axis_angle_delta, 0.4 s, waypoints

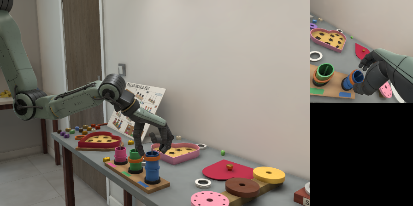R 337 -522 932, 5 -3 -100, 84 -53 5, 56, tips 20 18 149, 31 93 150, 8 93 150, -13 48 79. Base. Camera -401 -1114 1262, 77 61 -17, 62 -79 -1

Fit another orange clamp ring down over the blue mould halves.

position: -0.2 0.1 -0.1; gripper: 4.3; thumb: 0.0 0.6 0.0; index: 0.0 -0.7 0.0; middle: 0.0 -0.6 0.0; ring: 0.0 0.0 0.0
base: 0.0 0.0 0.0
